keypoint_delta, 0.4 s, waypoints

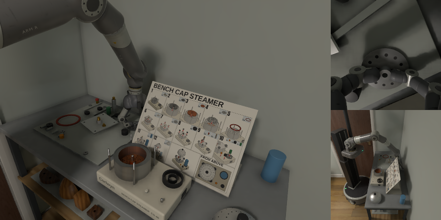R -114 528 850, 0 100 0, 91 0 41, 15, tips 0 -22 156, 30 119 162, 0 16 158, -30 120 161. Base. Camera 1342, 3 45 89, 100 -7 0

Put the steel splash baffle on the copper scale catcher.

R500493500513500506486500494t500518491i500489508m500472483r500488509 B500500500
